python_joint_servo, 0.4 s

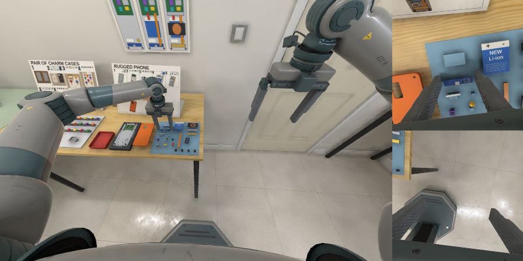R joints 91 46 -60 123 -71 115 -98, 467 -235 1088, 0 0 -100, 0 -100 0, 128. L joints 81 37 -91 94 -97 85 -123, 639 210 826, 0 0 -100, 0 -100 0, 65. Torso joints 661. Base. Camera 134 4 1384, 66 3 -75, 5 -100 0
right.servo_j([1.582, 0.803, -1.040, 2.154, -1.248, 2.006, -1.716])
right.gripper.move(0.128)
left.servo_j([1.422, 0.654, -1.582, 1.644, -1.698, 1.476, -2.145])
left.gripper.move(0.065)
torso.move(0.661)
base.move(0.000, 0.000, 0.000)

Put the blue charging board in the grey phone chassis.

left.servo_j([1.417, 0.652, -1.583, 1.642, -1.701, 1.473, -2.147])
